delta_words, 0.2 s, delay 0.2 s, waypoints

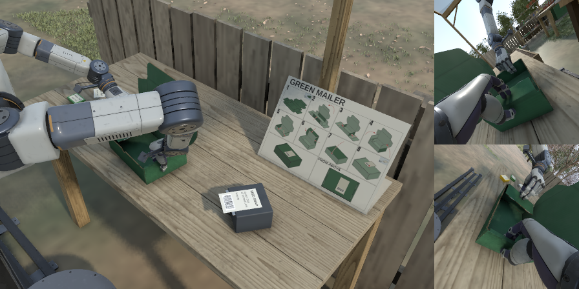R -193 912 982, -2 100 8, -55 -8 83, 5, tips 14 36 124, 23 55 125, 6 57 124, -10 43 54, -22 42 51. L -335 874 1174, 28 91 -29, -64 41 66, 31, tips 15 -24 125, 23 -71 125, 6 -70 125, -10 -40 66, -22 -39 60. Base. Camera 956, 0 64 77, 100 1 0

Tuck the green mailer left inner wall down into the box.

R right 1 down 18 near 5 tipnear 2 cw 1 tipleft 1 close 4t503512496i499495498m500496499r500500501l501500500 L right 2 down 19 near 4 tipaway 13 cw 3 tipleft 12 close 1t499499500i500502500m500501500r500500500l501501499 B500500500
